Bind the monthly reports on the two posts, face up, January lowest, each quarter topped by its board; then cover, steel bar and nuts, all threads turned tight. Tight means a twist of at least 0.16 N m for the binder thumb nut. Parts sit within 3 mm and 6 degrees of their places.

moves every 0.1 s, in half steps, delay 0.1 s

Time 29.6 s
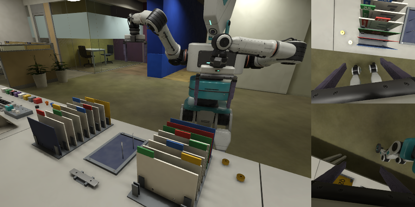C522 R460541539500600500597500477128e495481473 L559571418500600500403500523128e633513422

hold
R500494500 L500494500
R500480500e500482500 L500480500e500482500
R500464500e500464500 L500464500e500464500
R500454500e500456500 L500452500e500454500
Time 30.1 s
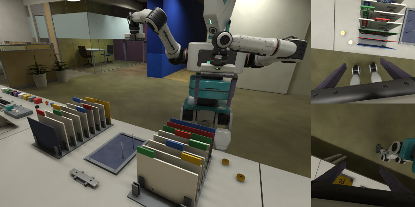C522 R460538539500600500597500477128e496480474 L559568418500600500403500523128e633512422

R500452500e501456502 L500450500e498454501
R500454500e501458502 L500456500e500456500
R500464500e500460500 L500466500e500462500
R500478500e498468496 L500478500e501472497
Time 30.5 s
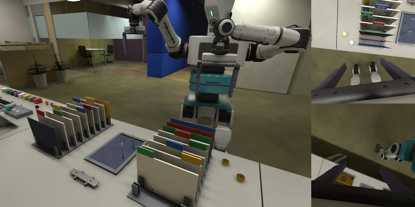C522 R460527539500600500597500477128e496470474 L559558418500600500403500523128e633502423

hold
hold
L500502500
hold
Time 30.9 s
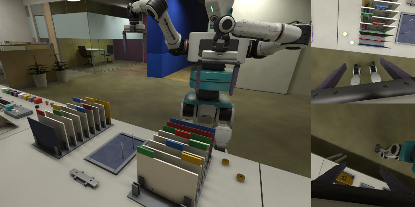C522 R460526539500600500597500477128e495466473 L559556418500600500403500523128e633498422

hold
R500500500 B500500502
B500500506
B500500513
B500500520
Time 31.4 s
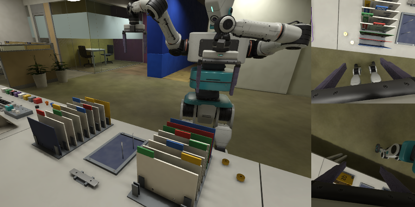C522 R460526538500600500597500478128e496466473 L559556417500600500402500522128e634498423

B500500527
L502500499 B500500534
B500500541
R501500497 B500500547
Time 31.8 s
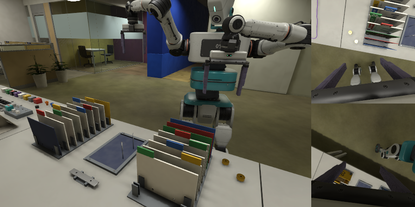C522 R459526528500600500599500485128e500466465 L568556415500600500401500514128e642498426

B500500552
B500500557
B500500562
B500500567
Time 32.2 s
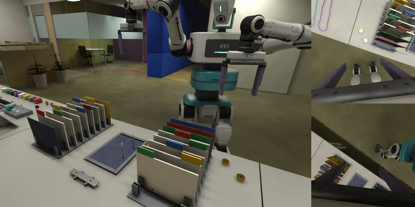C522 R460526507500600500600500501128e510466452 L585556413500600500400500499128e656498436

L503500501 B500500571
B500500575
B500500577
B500500580
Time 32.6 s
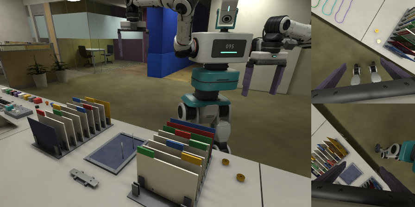C522 R466526480500600500597500522128e527466437 L609556415500600500403500477128e674498452

B500500582
R502498499 B500500583
B500500583
R500500500 B500500584
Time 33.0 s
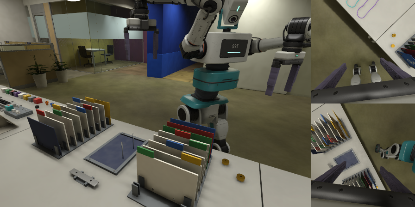C522 R481526450500600500589500546128e551466424 L635556423500600500411500454128e689498475

B500500583
B500500582
B500500580
B500500578
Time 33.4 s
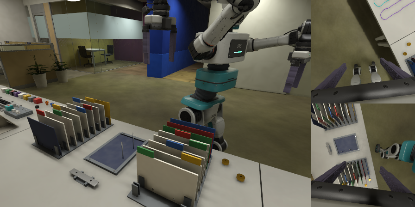C522 R503526425500600500575500567128e577466417 L659556438500600500426500433128e698498501

B500500576
B500500572
B500500568
B500500564
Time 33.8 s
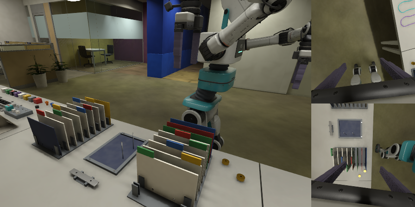C522 R528526408500600500557500582128e602466417 L677556456500600500443500418128e700498527

B500500559
L499500498 B500500553
B500500548
R497500499 B500500542
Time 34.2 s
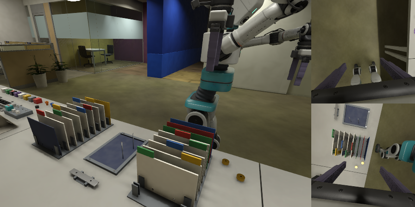C522 R550526399499600500541500591128e621466421 L687556473500600500459500409128e697498547

B500500536
B500500529
B500500522
R498500501 B500500515
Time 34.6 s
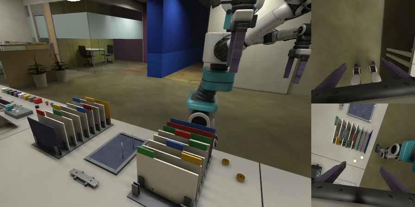C522 R564526395500600500531500595128e632466425 L692556484500600500470500405128e694498559

L499500498 B500500508
B498500503
B493500500
B485500500
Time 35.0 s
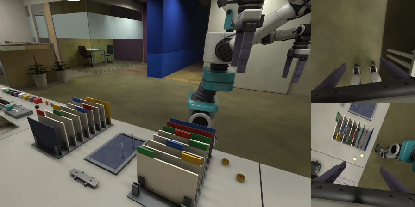C522 R567526394500600500528500596128e635466427 L693556487500600500473500404128e692498562

B476500500
B468500500
B461500500
B454500500
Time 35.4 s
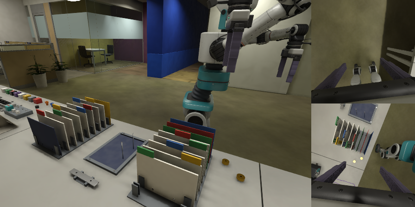C522 R558526397500600500528500596128e625466429 L684556490500600500473500404128e683498564

B448500500
B443500500
B438500501
B434500501
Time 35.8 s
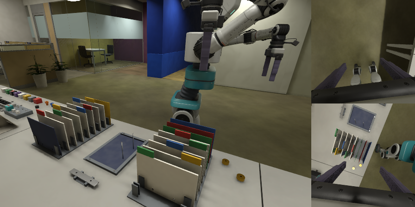C522 R537526403500600500528500596128e604466435 L663556496500600500473500404128e662498570

B432500500
B431500500
B430500500
B431500500
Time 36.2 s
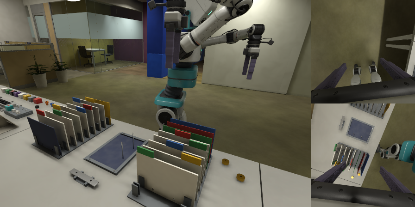C522 R508526411500600500528500596128e576466444 L634556504500600500473500404128e633498578

B432500500
B435500500
B439500500
B443500500
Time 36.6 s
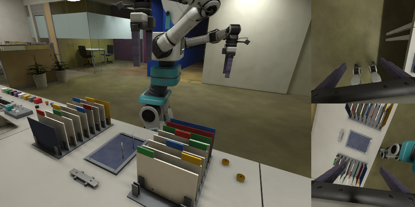C522 R479526419500600500528500596128e547466452 L605556512500600500473500404128e604498587

B448500500
B454500500
B462500501
B469500501
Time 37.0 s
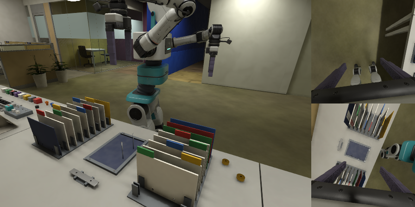C522 R457526426500600500528500596128e525466458 L583556519500600500473500404128e582498593

B477500500
B485500500
B493500500
B499500495
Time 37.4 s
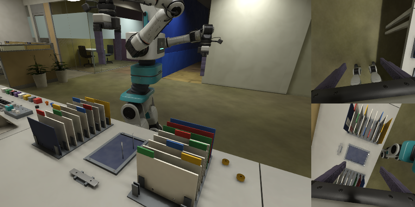C522 R447526429500600500528500596128e514466461 L573556522500600500473500404128e572498596

R502500499 B501500486
B500500475
L496498497 B499500464
R496500500 B499500453
